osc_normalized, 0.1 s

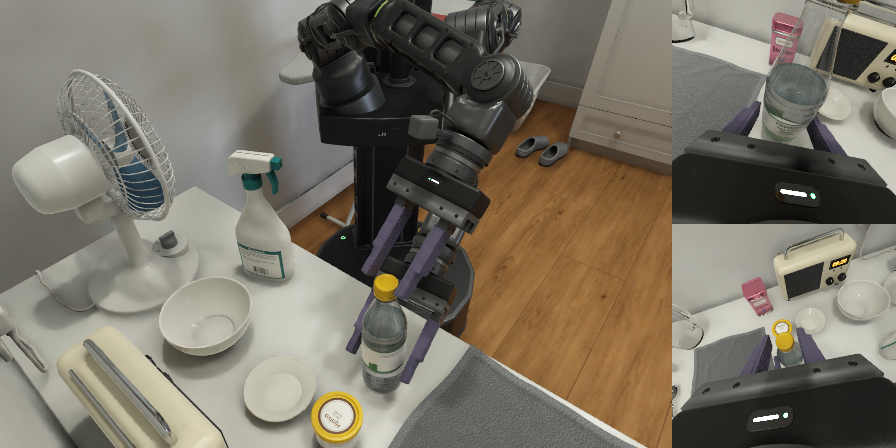R 772 -168 1022, 44 -56 -71, -78 -62 1, 44. L 781 -177 861, 65 -54 -53, -64 -77 0, 78. Camera 1159 -246 1437, -77 3 -64, 8 100 -4

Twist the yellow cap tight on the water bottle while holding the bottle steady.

[0.000, 0.000, 0.000, 0.000, 0.000, 0.000, 0.20, 0.000, 0.000, 0.000, 0.000, 0.000, 0.000, -0.42]
